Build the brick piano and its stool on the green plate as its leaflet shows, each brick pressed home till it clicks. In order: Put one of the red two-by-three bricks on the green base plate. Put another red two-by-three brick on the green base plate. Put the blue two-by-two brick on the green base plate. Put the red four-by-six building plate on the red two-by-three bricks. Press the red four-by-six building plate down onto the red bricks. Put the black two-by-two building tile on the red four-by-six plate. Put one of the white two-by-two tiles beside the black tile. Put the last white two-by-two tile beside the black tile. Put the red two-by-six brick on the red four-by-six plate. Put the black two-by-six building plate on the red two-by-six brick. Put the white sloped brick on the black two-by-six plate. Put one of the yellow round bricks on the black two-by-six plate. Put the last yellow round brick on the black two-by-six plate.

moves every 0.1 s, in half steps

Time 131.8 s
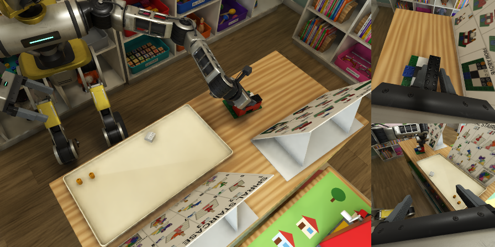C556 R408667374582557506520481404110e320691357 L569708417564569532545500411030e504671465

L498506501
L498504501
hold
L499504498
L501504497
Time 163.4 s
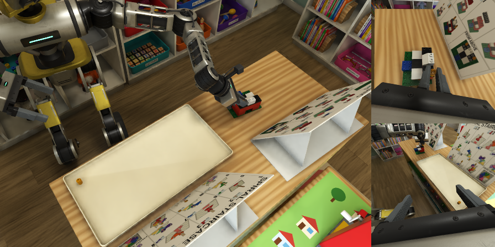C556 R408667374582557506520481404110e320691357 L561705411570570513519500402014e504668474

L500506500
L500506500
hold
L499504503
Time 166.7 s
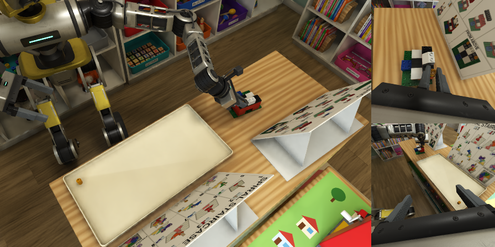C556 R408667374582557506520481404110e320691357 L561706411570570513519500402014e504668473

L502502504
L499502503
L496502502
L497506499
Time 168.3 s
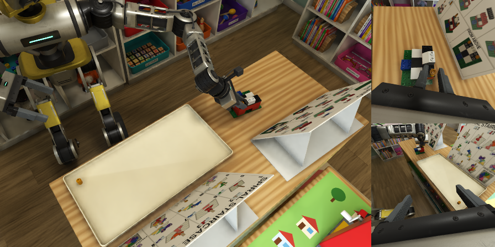C556 R408667374582557506520481404110e320691357 L561707411569571514519500402024e504669474

hold
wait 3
L500492500
L500482500
L500474500
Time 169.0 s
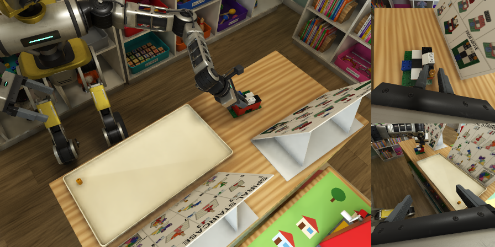C556 R408667374582557506520481404110e320691357 L561704411570571513519500402024e504668474

L497470497500502500506
L478470486500510500500
L455476474500520500500
L433484462500528500500
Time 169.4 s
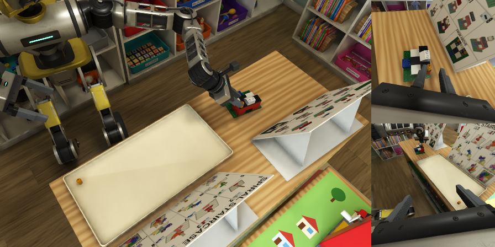C556 R408667374582557506520481404110e320691357 L554698407571571506508500400030e504667475

L418490454500534500500e501494506
L411494448500536500500e501492497
L407496445500534500500
L405500444500534500500
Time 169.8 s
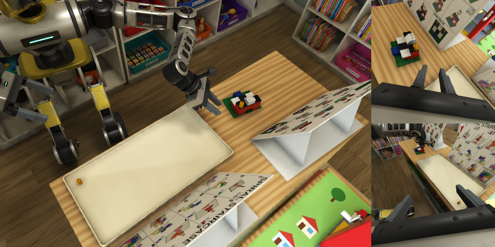C556 R408667374582557506520481404110e320691357 L533697395570570487482500402030e505666474

L405502446500536500500
L406502448500536500500
L405502446500536500500
L404504447500536500500
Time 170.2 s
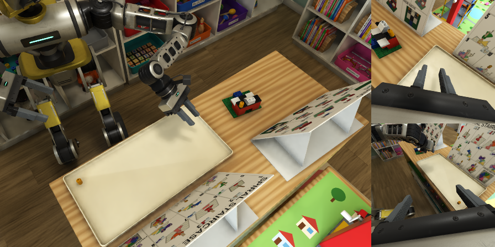C556 R408667374582557506520481404110e320691357 L512697383564570468455500411030e504668468

L404504447500534500500
L404504447500534500500e495502454
L404506449500536500500
L404504449500536500500
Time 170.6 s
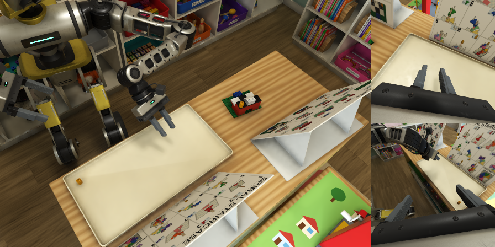C556 R408667374582557506520481404110e320692357 L494698373555570454436500423030e503669458

L403506450500536500500
L402508448500536500500
L402508448500534500500
L403508450500534500500
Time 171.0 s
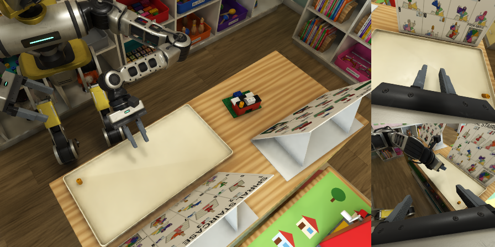C556 R408667374582557506520481404110e321692357 L469700360539570440416501446030e499672446

L403510450498536501500e475504450
L403512452498536501500
L402512452500536500500
L402514452500536500500
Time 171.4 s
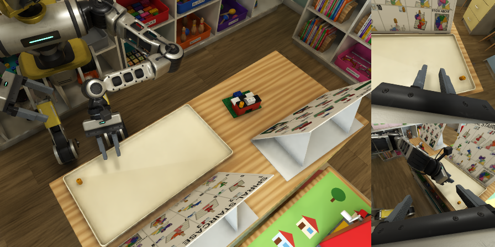C556 R408667374582557506520481404110e320691357 L447703349521570431404501471030e492674434

L402514452500536500500
L405518455500536500500
L414522460498534501500
L431524468498530501500e475504474
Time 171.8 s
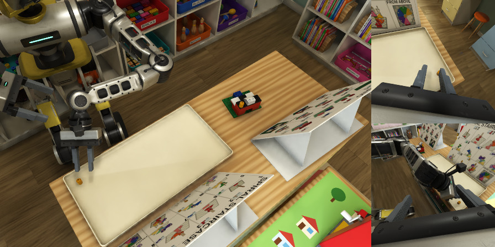C556 R408667374582557506520481404110e320691357 L427707340503569428400501497030e484677424

L450528477500526500500e482506484
L473530488e491514495
L492528497499504503500
L500520500
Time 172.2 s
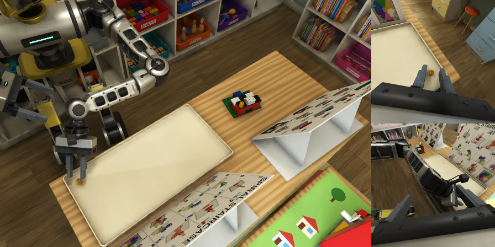C556 R408667374582557506520481404110e320692357 L422713337496569428400500506030e481679422

L503510501500500500500
hold
hold
hold
L499514494
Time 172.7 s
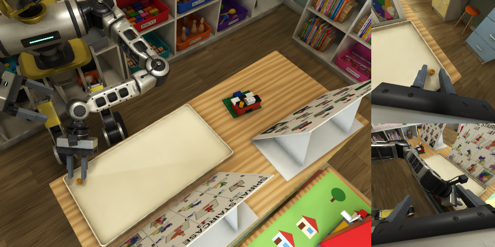C556 R408667374582557506520481404110e320691357 L422714337496569428400500506030e481680422

L500526489
L500528491
L501522497
L500512500
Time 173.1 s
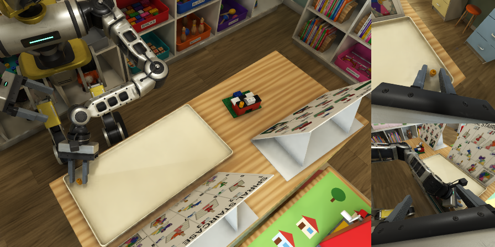C556 R408667374582557506520481404110e320691357 L422719336496569428400500506030e480682422

hold
hold
L500500500500502500490
hold
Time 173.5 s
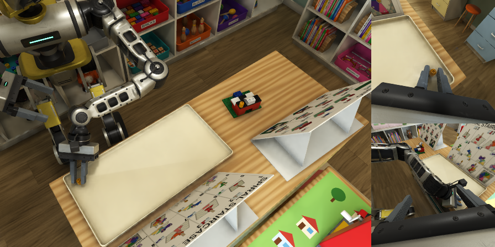C556 R408667374582557506520481404110e320691357 L422720336495569428400500507020e480683422

hold
hold
L500500500500498500480
hold
hold
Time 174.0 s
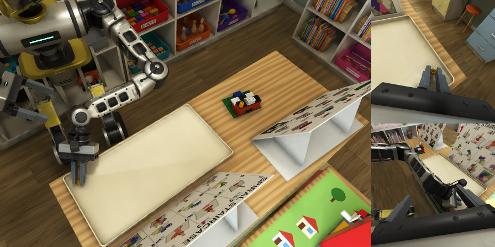C556 R408667374582557506520481404110e320691357 L422720336496569428400500506014e480683422

hold
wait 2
L500490500
L500480500
L500470500
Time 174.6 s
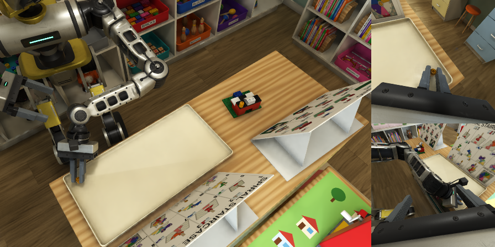C556 R408667374582557506520481404110e320691357 L422717336496569428400500506014e480682422

L505464502
L519460509500490500500
L539458518501478502500
L563460527500472500500e526476519
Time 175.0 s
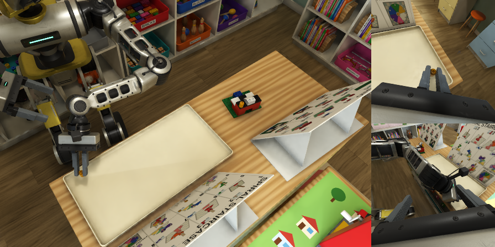C556 R408667374582557506520481404110e320691357 L427709338501569428400500498014e482678423

L583468537500468500500e537478534
L594474543500464500500e538484540
L598478546502464499500
L598482546502466499500
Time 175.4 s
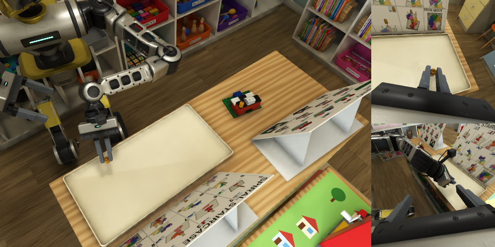C556 R408667374582557506520481404110e320692357 L449702348522569431405500470014e490674431

L598484548500464500500
L599486549500464500500
L598488548500464500500
L598490548502466499500e526486552
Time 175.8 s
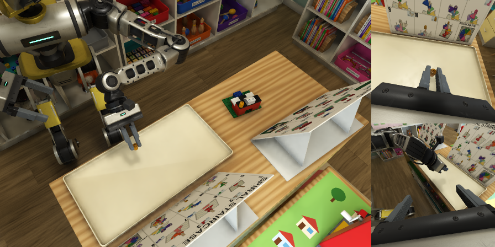C556 R408667374582557506520481404110e320691357 L471699359539569440416499445014e497673443

L597492548502466499500e523484551
L597490550500464500500e518486549
L597490550500464500500
L597494550500464500500
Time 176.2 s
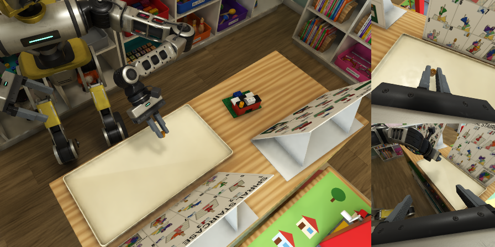C556 R408667374582557506520481404110e320691357 L492697370554570452434500425014e502669455

L596496551500466500500
L596494551502466499500
L596494551502464499500
L596494551500464500500
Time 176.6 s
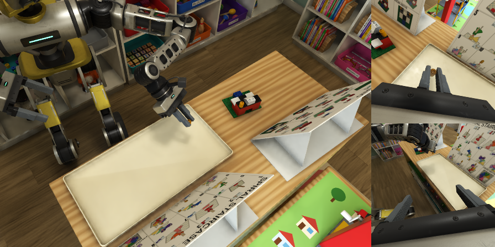C556 R408667374582557506520481404110e320691357 L511696381563570467453500412014e504668465

L596496551500466500500
L594496552500466500500
L594496552500466500500
L594498552502464499500e502488514
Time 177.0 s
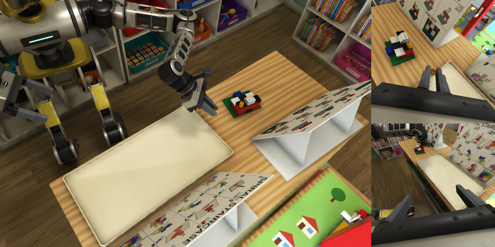C556 R408667374582557506520481404110e320691357 L535695394570570487482500402014e504667472

L594500552501464497500
L592498553499466498500
L592500553500466500500
L591502551500466500500
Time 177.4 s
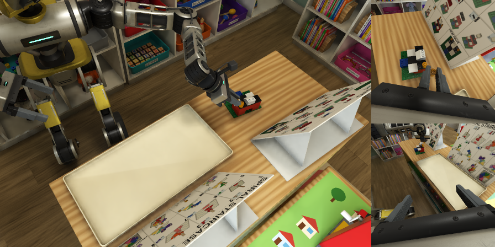C556 R408667374582557506520481404110e320691357 L556695406571570507509501400014e505665473

L590504549499466498500
L586506549499466498500
L580508545500466500500
L565512537502470499500
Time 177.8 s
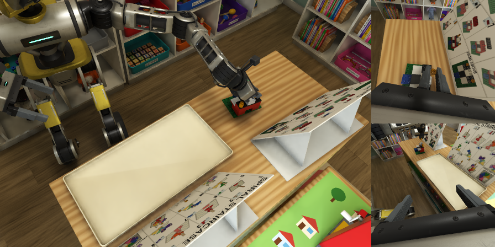C556 R408667374582557506520481404110e320691357 L574697416566570525535501406014e504666468

L547518527501476497500
L526524514499488498500
L508526503
L499518498500500500500
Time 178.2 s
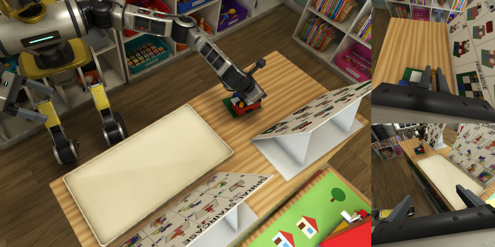C556 R408667374582557506520481404110e320691357 L579702419565570531542500409014e504667463

L499510498
hold
hold
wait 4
L499506503
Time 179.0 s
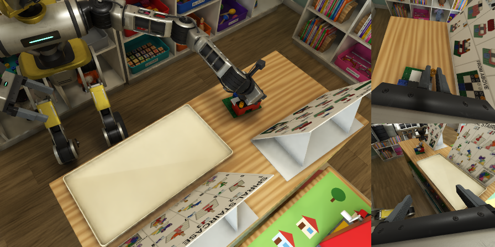C556 R408667374582557506520481404110e320691357 L579703419565570531542500409014e504668463

L497510503501500497500
L497510503
L498508501
L500506500
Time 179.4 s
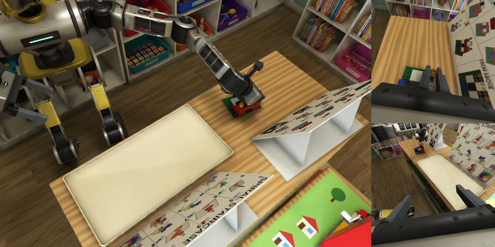C556 R408667374582557506520481404110e320691357 L578705420565569531542500409014e504668464

L500506500
L500506500
L500504500
hold
L499502498
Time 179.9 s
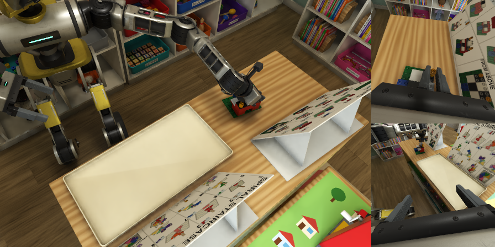C556 R408667374582557506520481404110e320691357 L578706420566569531542500409014e504669464

L501502497
L502504499
L503506501
L501510502499500503500
L501514502
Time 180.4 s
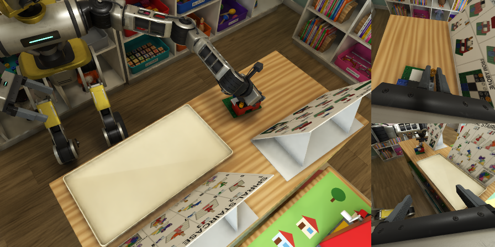C556 R408667374582557506520481404110e320691357 L579706420565569531543500409014e504669463

L500516500
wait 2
L501512502
L501510502
L500508500
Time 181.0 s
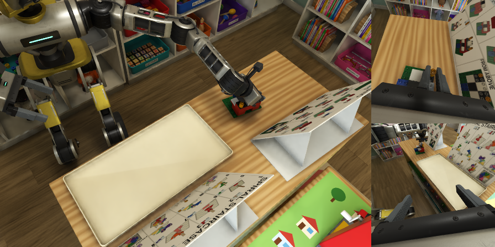C556 R408667374582557506520481404110e320691357 L579706420565569531543500409014e504669463

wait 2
L500502500
L500496500500500500500
hold
L501500502
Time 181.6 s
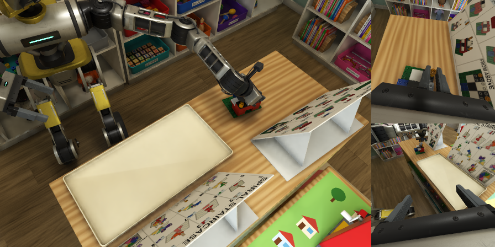C556 R408667374582557506520481404110e320691357 L578706420565569531543500410014e504669463

L501504502
L499504503
L497502499
L499502498
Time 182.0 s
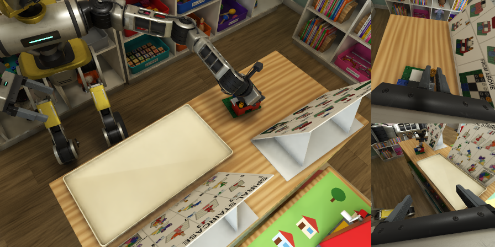C556 R408667374582557506520481404110e320691357 L578706420565569531543500410014e504669464

L501502497
L504500498
hold
hold
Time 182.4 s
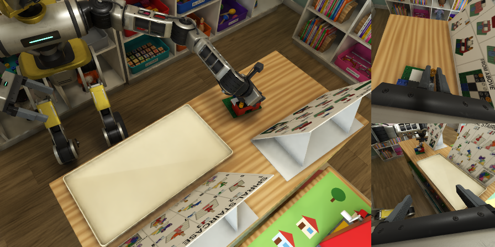C556 R408667374582557506520481404110e320691357 L579706420565569531543500410014e504669463

L501500502
L500500504
L497502503
L496502500
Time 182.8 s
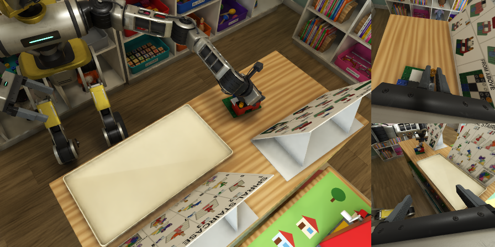C556 R408667374582557506520481404110e320691357 L578706420565569531543500410014e504669464

L497506499
L502508499
L502510499499500503500
L502512499
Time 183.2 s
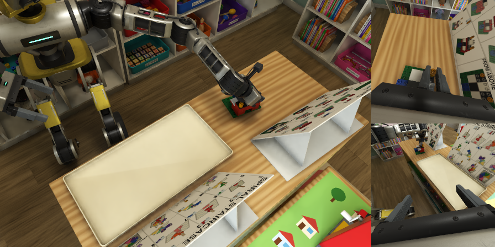C556 R408667374582557506520481404110e320691357 L578707420565569531543500410014e504669464

hold
hold
L502504499
L502500499
L502500499500500500500
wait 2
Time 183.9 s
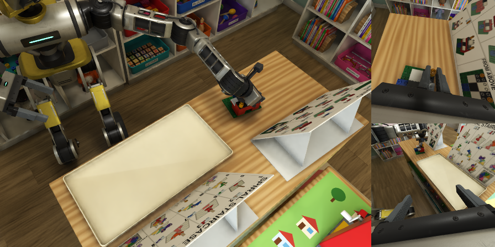C556 R408667374582557506520481404110e320691357 L579707420565569531543500410014e504669463

L500500500500500500511
hold
hold
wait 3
L500492500
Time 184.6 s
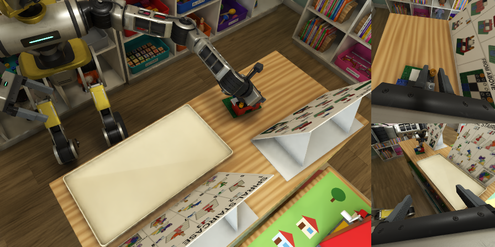C556 R408667374582557506520481404110e320691357 L579707420565569531543500410025e504669463

L500482500
L500474500
L498468501500502500540
L493458503500510500540
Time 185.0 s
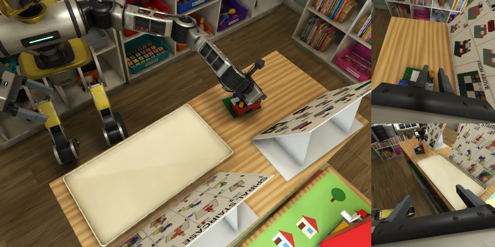C556 R408667374582557506520481404110e320691357 L578702420565569530542500409027e504667464

L483450512500520500540
L466450526500528500540
L447454537498532501540
L436464547499532503513
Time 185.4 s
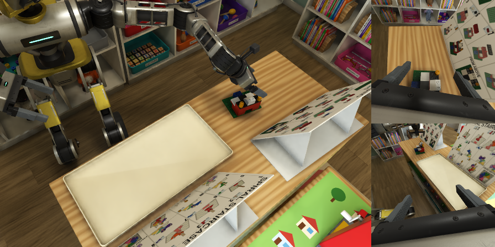C556 R408667374582557506520481404110e320691357 L571691425570569517524500403107e504663481

L431476551501532502500
L429486552501534502500
L427492553501534502500
L428502550501532502500e450472602
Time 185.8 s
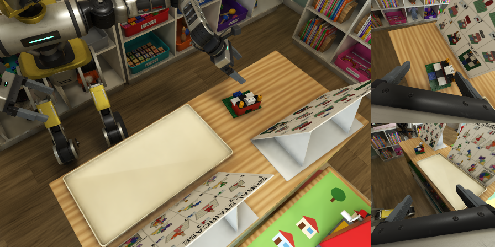C556 R408667374582557506520481404110e320691357 L555687436572569499498500400110e497657506

L433514546499532503500e442480594
L449526534499530503500e444480576
L466532522501524502500e458486552
L483524510501514502500
